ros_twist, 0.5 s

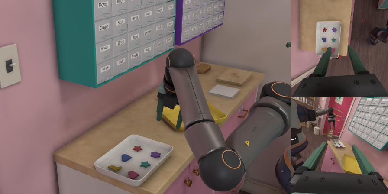R 442 -98 327, -26 96 -7, 93 27 25, 80. L 213 467 214, 41 -4 -91, -56 -80 -22, 50. Camera -673 757 693, 89 -22 -40, -24 -97 1

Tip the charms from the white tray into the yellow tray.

right_twist: {linear: {x: 0.000, y: 0.000, z: 0.000}, angular: {x: 0.00, y: 0.00, z: 0.00}}
right_gripper: {position: 0.080}
left_twist: {linear: {x: 0.038, y: 0.041, z: -0.193}, angular: {x: 0.17, y: 0.19, z: -0.25}}
left_gripper: {position: 0.026}
